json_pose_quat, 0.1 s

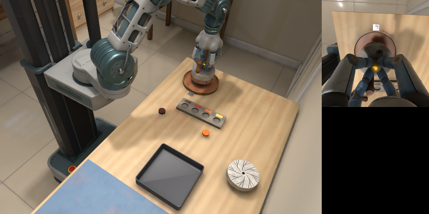R 409 325 114, 1 0 -100, 71 -71 1, 18, tips 0 -19 156, 20 0 157, 0 18 157, -17 0 157. Base. Camera 671 -549 791, -32 60 -74, 86 51 5
{"arm": {"position": [0.409, 0.325, 0.114], "rotation": [0.002, 0.923, 0.384, 0.004], "gripper": 0.018, "thumb": [0.000, -0.019, 0.156], "index": [0.020, 0.000, 0.157], "middle": [0.000, 0.018, 0.157], "ring": [-0.017, 0.000, 0.157]}, "base": [0.000, 0.000, 0.000]}

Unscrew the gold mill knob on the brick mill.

{"arm": {"position": [0.407, 0.326, 0.114], "rotation": [0.000, 0.795, 0.607, 0.002], "gripper": 0.003, "thumb": [0.000, 0.014, 0.133], "index": [-0.029, 0.000, 0.115], "middle": [0.000, -0.028, 0.116], "ring": [0.030, 0.000, 0.115]}}
